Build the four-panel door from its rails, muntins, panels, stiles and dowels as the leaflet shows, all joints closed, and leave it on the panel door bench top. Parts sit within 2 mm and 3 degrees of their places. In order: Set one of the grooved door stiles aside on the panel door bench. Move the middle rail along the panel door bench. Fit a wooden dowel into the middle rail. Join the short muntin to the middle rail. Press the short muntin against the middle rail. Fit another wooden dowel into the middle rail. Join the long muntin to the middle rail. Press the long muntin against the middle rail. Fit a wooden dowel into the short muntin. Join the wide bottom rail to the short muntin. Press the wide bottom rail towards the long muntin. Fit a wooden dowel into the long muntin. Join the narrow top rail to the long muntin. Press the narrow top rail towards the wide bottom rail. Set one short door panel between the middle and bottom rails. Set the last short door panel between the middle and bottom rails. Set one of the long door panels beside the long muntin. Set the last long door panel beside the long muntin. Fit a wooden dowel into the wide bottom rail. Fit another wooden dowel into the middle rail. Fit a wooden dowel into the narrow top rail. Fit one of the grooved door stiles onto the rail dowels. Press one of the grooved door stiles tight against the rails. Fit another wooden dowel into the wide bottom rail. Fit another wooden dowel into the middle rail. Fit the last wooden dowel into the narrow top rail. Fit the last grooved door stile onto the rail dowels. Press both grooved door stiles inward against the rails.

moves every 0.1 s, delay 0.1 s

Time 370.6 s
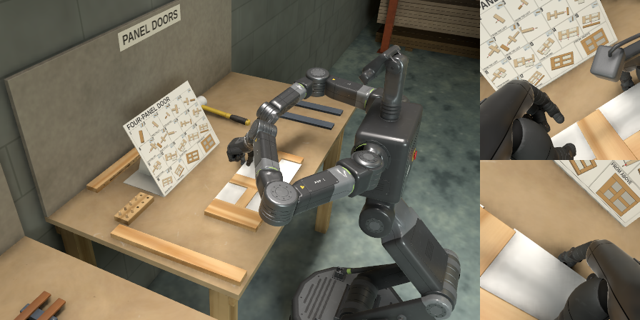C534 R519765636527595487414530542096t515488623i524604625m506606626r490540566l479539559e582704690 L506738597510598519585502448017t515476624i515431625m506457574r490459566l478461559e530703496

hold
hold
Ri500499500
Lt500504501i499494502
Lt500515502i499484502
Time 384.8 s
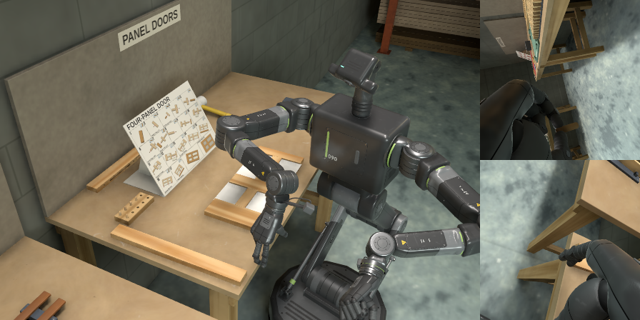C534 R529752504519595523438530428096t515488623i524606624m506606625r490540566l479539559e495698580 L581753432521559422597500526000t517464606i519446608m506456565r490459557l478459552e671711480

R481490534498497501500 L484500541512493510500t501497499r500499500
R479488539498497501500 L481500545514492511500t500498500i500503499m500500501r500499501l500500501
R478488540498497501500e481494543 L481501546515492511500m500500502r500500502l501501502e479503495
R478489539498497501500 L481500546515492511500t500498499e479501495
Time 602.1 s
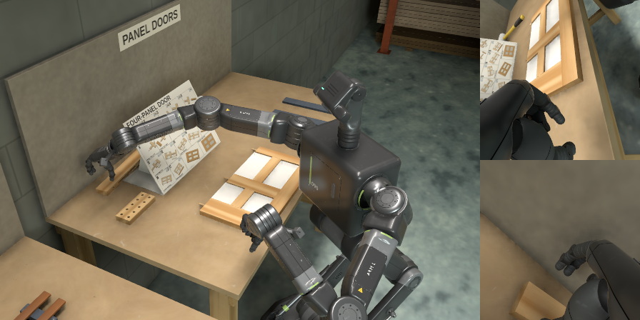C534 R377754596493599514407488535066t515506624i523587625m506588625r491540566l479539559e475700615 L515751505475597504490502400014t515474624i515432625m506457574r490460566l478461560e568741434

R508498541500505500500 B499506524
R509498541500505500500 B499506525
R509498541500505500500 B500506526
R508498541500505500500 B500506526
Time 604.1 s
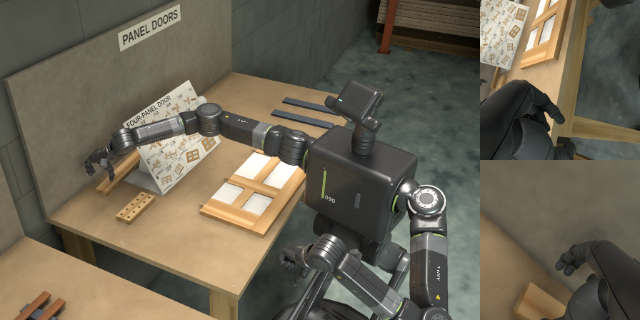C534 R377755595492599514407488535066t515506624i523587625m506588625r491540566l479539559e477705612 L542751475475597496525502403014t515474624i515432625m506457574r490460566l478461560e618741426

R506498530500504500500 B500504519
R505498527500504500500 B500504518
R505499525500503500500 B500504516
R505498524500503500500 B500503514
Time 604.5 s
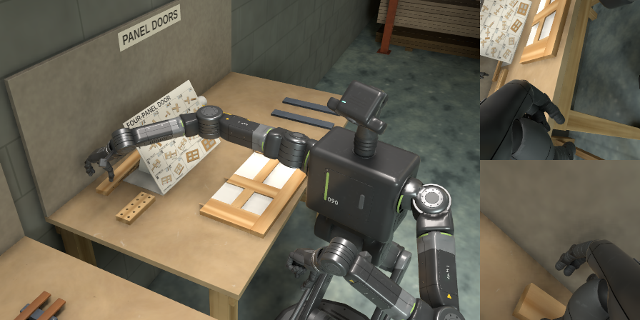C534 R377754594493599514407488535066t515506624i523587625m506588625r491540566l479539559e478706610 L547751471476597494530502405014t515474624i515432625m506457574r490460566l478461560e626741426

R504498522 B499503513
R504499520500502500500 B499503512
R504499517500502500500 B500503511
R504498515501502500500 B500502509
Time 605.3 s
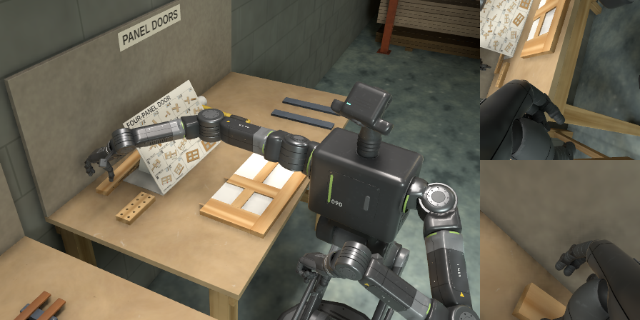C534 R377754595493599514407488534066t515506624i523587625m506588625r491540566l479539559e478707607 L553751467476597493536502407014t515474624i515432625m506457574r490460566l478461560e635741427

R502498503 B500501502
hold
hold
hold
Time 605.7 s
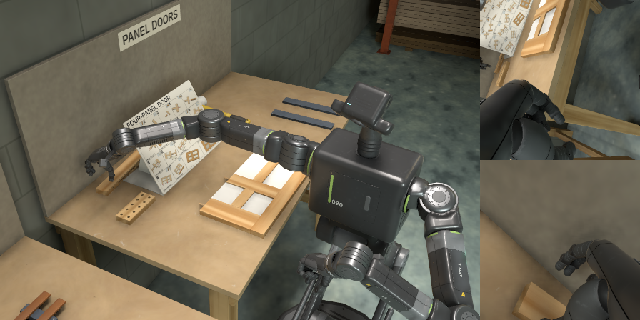C534 R378754594493599514407488534066t515506624i523587625m506588625r491540566l479539559e479707607 L554751467476597493536502407014t515474624i515432625m506457574r490460566l478461560e635741427

R502503501
R503507503
R503513506
R503516506500501501500
R503518506
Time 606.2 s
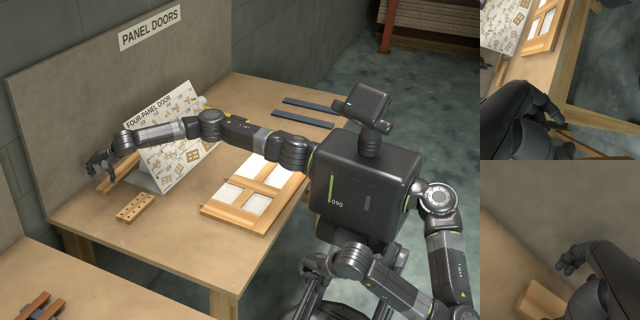C534 R378759596493599515407488534066t515506624i523587625m506588625r491540566l479539559e479708608 L554751467476597493536502407014t515474624i515432625m506457574r490460566l478461560e635741427

R503518505
R503517504
R502514502499500500500
R501511501
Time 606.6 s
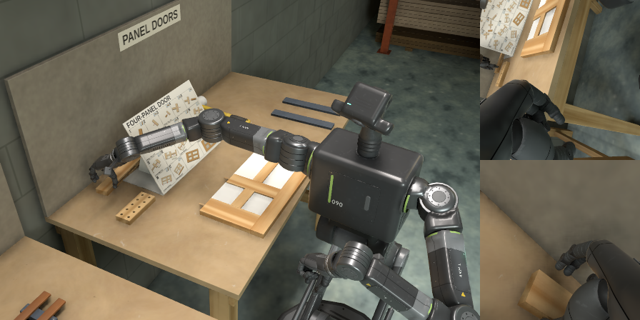C534 R379765598492599515407487535066t515506624i523587625m506588625r491540566l479539559e480708608 L554751467476597493536502407014t515474624i515432625m506457574r490460566l478461560e635741427

R501508500
hold
hold
hold
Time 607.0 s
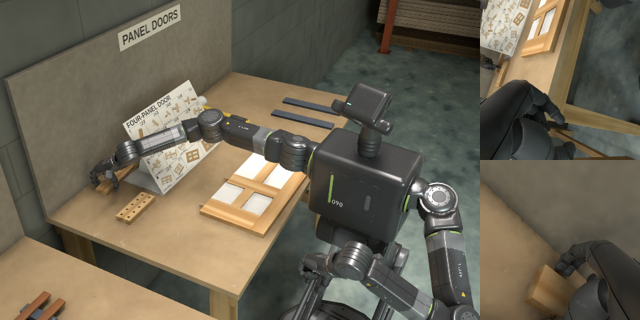C534 R379769598492599514407488535066t514507624i523587625m506588625r491540566l479539559e479708608 L554751467476597493536502407014t515474624i515432625m506457574r490460566l478461560e635741427

Rt501503500i500497500m500497500
Rt501508500i500491500m500492500
Rt500512500i500488500m500488500
Rt500512500i500488500m500488500
Rt500511500i500490500m500489500
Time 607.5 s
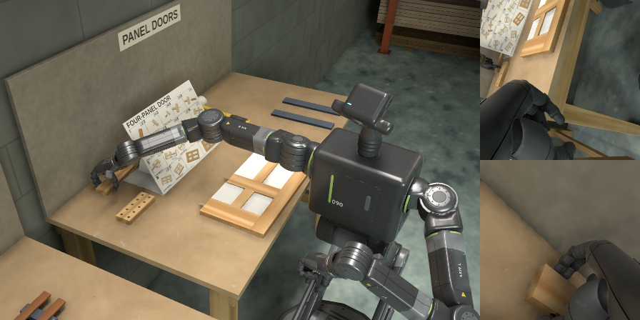C534 R379769598493599513407488535049t515514624i523578625m506578625r491540566l479539559e479708608 L554751467476597493536502407014t515474624i515432625m506457574r490460566l478461560e635741427

Rt501504500i500498500m500498500
Rt502517497i499493498m500493497r499500498l500501498
Rt503529493i499487497m499488495r500500497l500500497
R501500499t503533491i499485497m499486495
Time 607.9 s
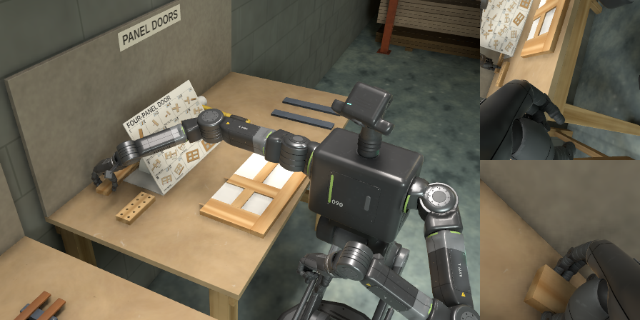C534 R379769598492599514407488535046t515515624i523576625m506576625r490540565l479539558e479708608 L554751467476597493536502407014t515474624i515432625m506457574r490460566l478461560e635741427

R498499493t503534490i499483496m499483495r500500497l501500498
R494499486r500500497l501501498
R490498476i498482496l501501498
R489498471t504533491r500500497l500500498
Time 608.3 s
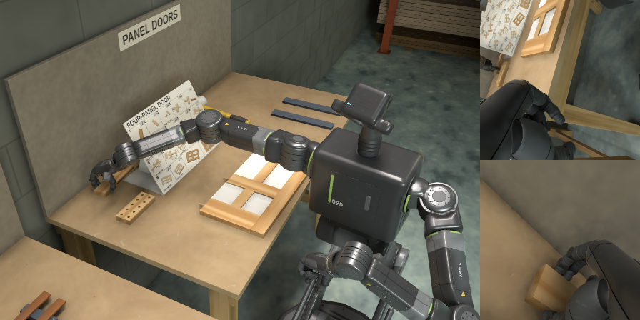C534 R377769595493599514407488535044t514517624i524576625m506576625r490540561l479540555e478708606 L554751467476597493536502407014t515474624i515432625m506457574r490460566l478461560e635741427

R488498467l500500498
R488498466
R488498467r500501498l500501498
R488498467
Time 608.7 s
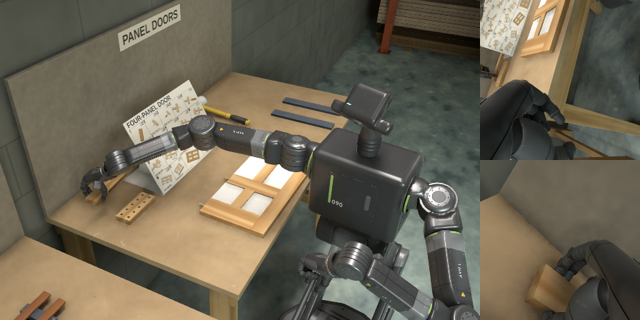C534 R371769580493599514407488535044t514517624i523576625m506576625r491540558l479540553e471708592 L554751467476597493536502407014t515474624i515432625m506457574r490460566l478461560e635741427

R488498467
R488498467r499501499l500501499e489501459
R489498469
R489498470
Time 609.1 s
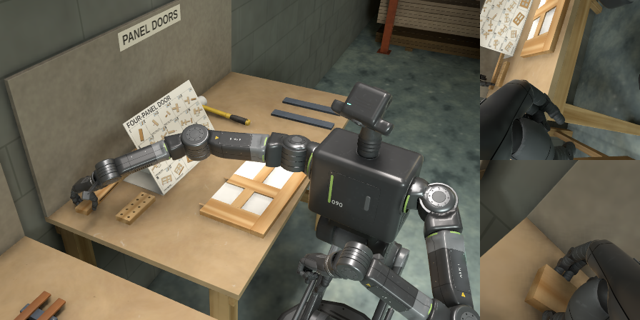C534 R367769569493599514407488535044t514517624i523576625m506576625r490541557l478541551e468708580 L554751467476597493536502407014t515474624i515432625m506457574r490460566l478461560e635741427

R492499477r500501499
R495499484t503526494i499487498m500487497
R499499493t501509499i500496499m500496499
R501499497t500499500i500501500m500501500r500499501
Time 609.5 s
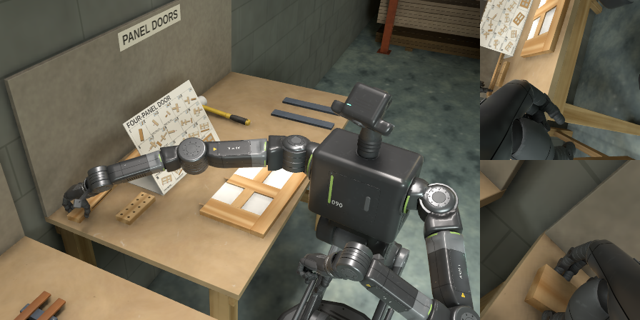C534 R364769560493599514407488535045t514516624i523576625m506576625r490542556l478542551e467712565 L554751467476597493536502407014t515474624i515432625m506457574r490460566l478461560e635741427

Rt500498500i500501500
Rt500498500i500501500m500501500
Rt500498500i500502500m500502500
Rt501493500i500505500m500505500r500500501l500499501
Rt502488500i500510500m500511500r500499504
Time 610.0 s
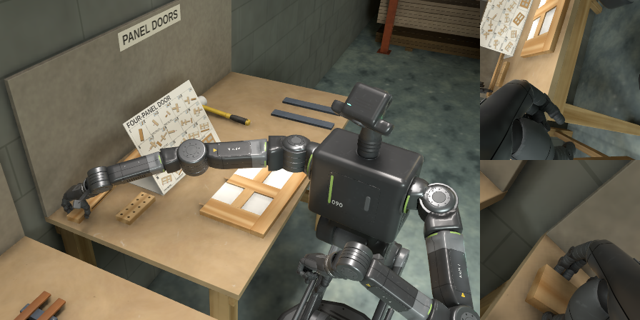C534 R364769560493599514407488535050t513514624i523579625m506579625r490541557l478541551e467712563 L554751467476597493536502407014t515474624i515432625m506457574r490460566l478461560e635741427

Rt502487500i500508500m500508500l500498505
Rt502489500i500504500m500504500r500499506l501499504
Rt502492500r500500505
Rl501499503
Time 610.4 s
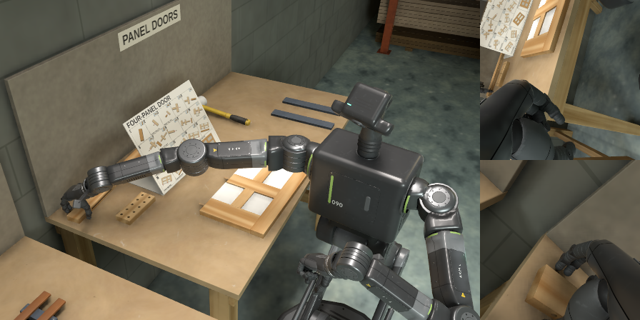C534 R364769560493599514407488535068t515504624i523587625m506588625r490540563l479540556e467712563 L554751467476597493536502407014t515474624i515432625m506457574r490460566l478461560e635741427

R501499500r500500502
R501493500t501498500l500499502
R502485502r500500501l500500502
R505478509501501500500t500503500
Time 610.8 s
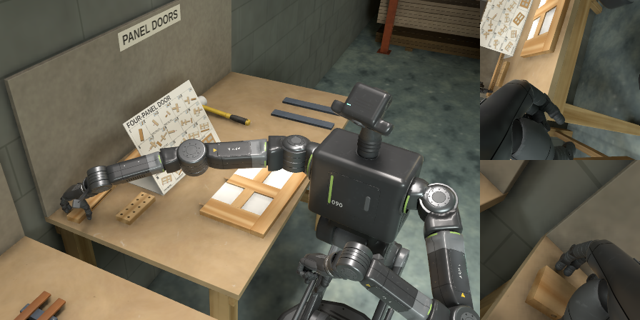C534 R363768559493599514407488535071t516501624i523587625m506588625r490540565l479538558e467712563 L554751467476597493536502407014t515474624i515432625m506457574r490460566l478461560e635741427

R508477516502501500500t499505500
R512483526502500499500
R516490535503500498500
R518494542503500497500
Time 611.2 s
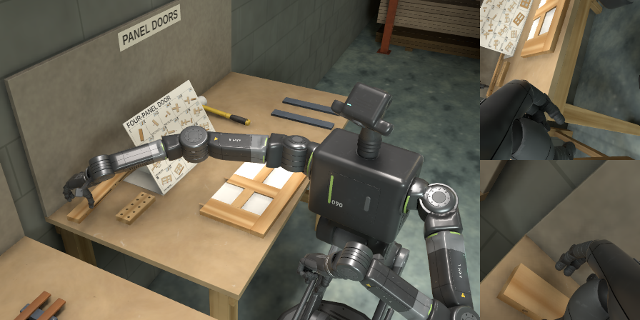C534 R367760569494598517407488535067t515506624i523587625m506588625r490540566l479539559e468705579 L554751467476597493536502407014t515474624i515432625m506457574r490460566l478461560e635741427

R519495543504501497500
R519496544504501497500
R519497543504500497500
R518497543504500497500
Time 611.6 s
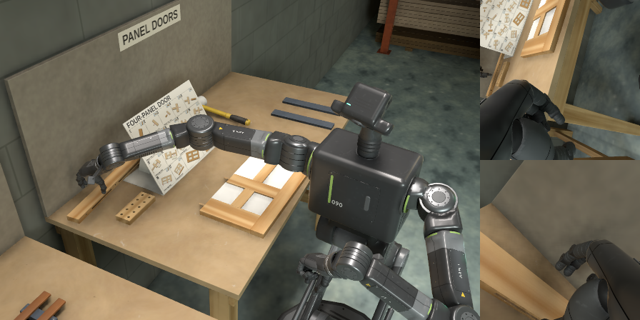C534 R374759587498597522407490535067t515506624i523587625m506588625r490540566l479539559e473706595 L554751467476597493536502407014t515474624i515432625m506457574r490460566l478461560e635741427

R518496541504501497500
R515496535503501498500
R512497526502500499500
R507498514
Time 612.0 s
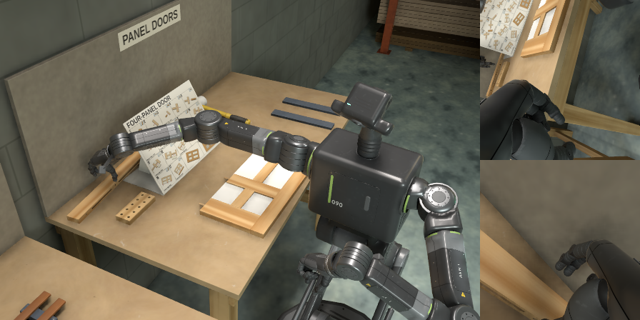C534 R379759601501596526407491535067t515506624i523587625m506588625r490540566l479539559e477707604 L554751467476597493536502407014t515474624i515432625m506457574r490460566l478461560e635741427

hold
hold
hold
hold
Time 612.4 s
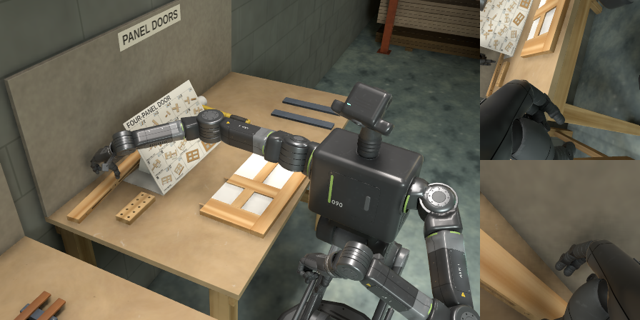C534 R380758603501596527407491535067t515506624i523587625m506588625r490540566l479539559e479708606 L554751467476597493536502407014t515474624i515432625m506457574r490460566l478461560e635741427

hold
R501499499
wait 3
R501503500
R501508500
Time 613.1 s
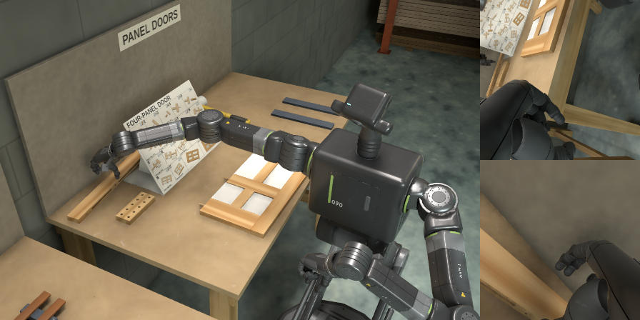C534 R380759603501596527407491535067t515506624i523587625m506588625r490540566l479539559e478708606 L554751467476597493536502407014t515474624i515432625m506457574r490460566l478461560e635741427

R501513500500500499500
R501515500
R501516500
R501514499
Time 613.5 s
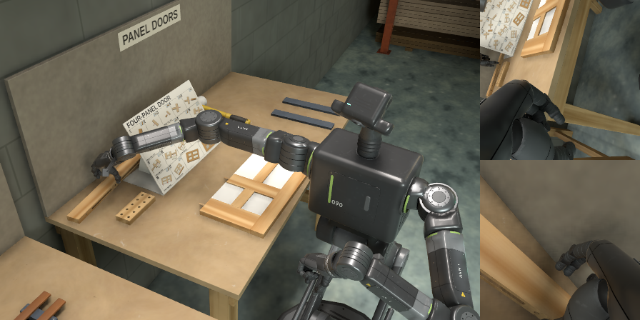C534 R380766604502596527407492535067t515506624i523587625m506588625r490540566l479539559e478708605 L554751467476597493536502407014t515474624i515432625m506457574r490460566l478461560e635741427

R501511500
R501508500
hold
hold
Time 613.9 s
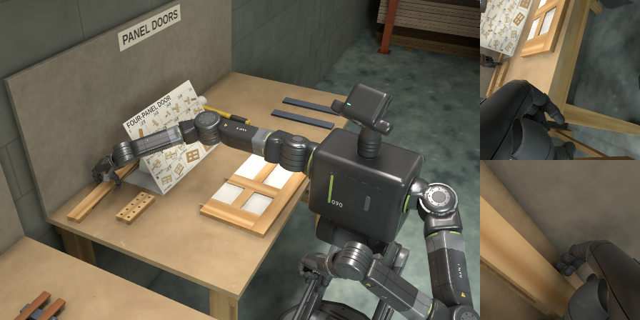C534 R380770604502596527407492535067t514506624i523587625m506588625r490540566l479539559e477708604 L554751467476597493536502407014t515474624i515432625m506457574r490460566l478461560e635741427

hold
Rt501506500i500494500m500494500
Rt501511500i500488500m500489500
Rt501512500i500488500m500488500
Rt501512500i500488500m500488500
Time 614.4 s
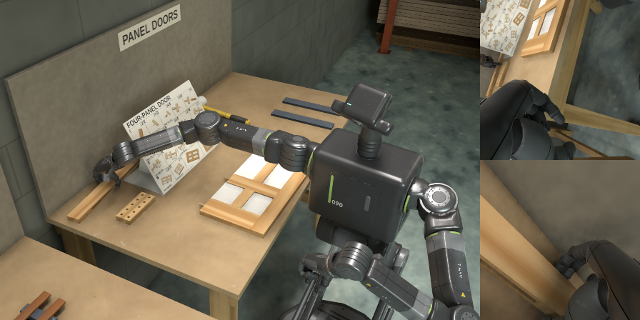C534 R380770604502596527407492535052t515512624i523579625m506580626r490540566l479539559e477708604 L554751467476597493536502407014t515474624i515432625m506457574r490460566l478461560e635741427

Rt500510500i500501500m500499500
Rt501510499i500496499m500496498r500500499l500501499
Rt502522495i499490498m500490496r500500497l501501498
Rt503531491i499483496m500483494l501500497
R501496500r500500497l501500497
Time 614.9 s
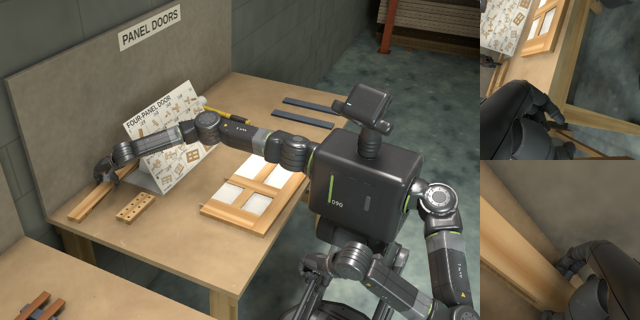C534 R380770604502596527407492535044t515517624i524576625m506576625r490540564l479539558e477708604 L554751467476597493536502407014t515474624i515432625m506457574r490460566l478461560e635741427

R501491500t503532491i498482496m499482495r500500497
R501484499r500500497l500500498
R501478499r500500497l500500498
R501474499
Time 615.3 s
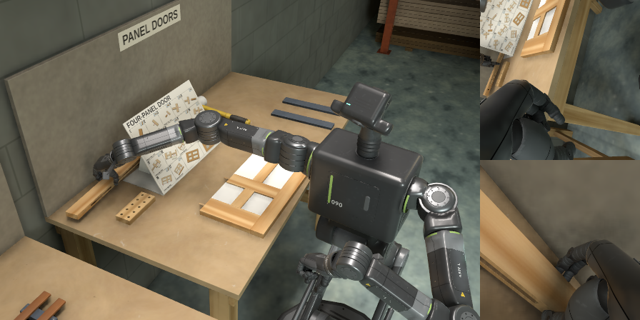C534 R380766604502596527407492535043t515517624i523575625m506575625r490540561l479539555e478708605 L554751467476597493536502407014t515474624i515432625m506457574r490460566l478461560e635741427

R500473499r500501497l500501498
R500476499
R501481500
R501487500r499501499l500501498
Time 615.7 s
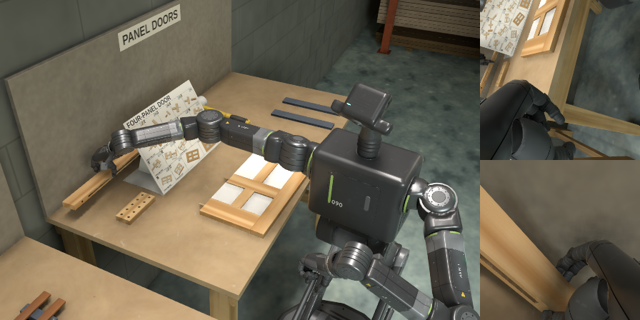C534 R380756604502596527407492535043t515517624i523575625m506575625r491541558l479540553e478707605 L554751467476597493536502407014t515474624i515432625m506457574r490460566l478461560e635741427

hold
hold
Rr500501499l500501499
hold
